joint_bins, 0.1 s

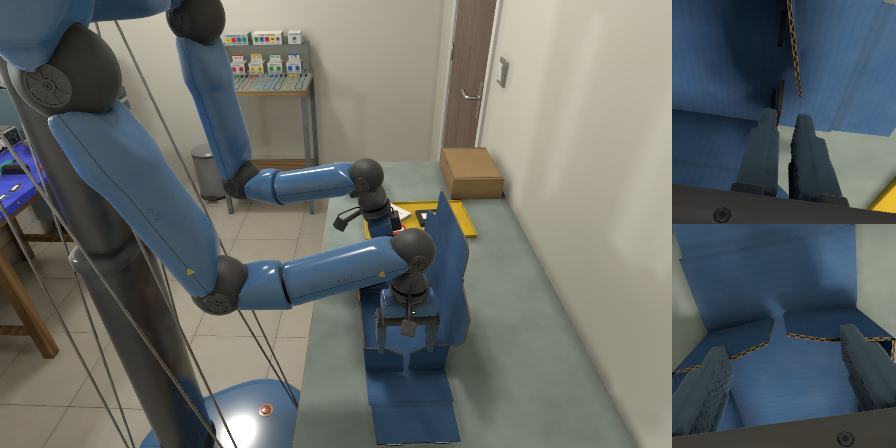R joints -11 13 90 0 -102 -85, 502 -131 84, 0 0 -100, -99 -11 0, 83. L joints -16 1 106 -4 -93 19, 476 120 99, 25 0 -97, -6 100 -1, 14. Torso joints 816. Base. Camera 440 -715 745, -9 83 -55, 100 8 -3

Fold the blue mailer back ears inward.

128 128 128 128 128 128 228 134 128 126 132 113 126 38 128 128 128 128
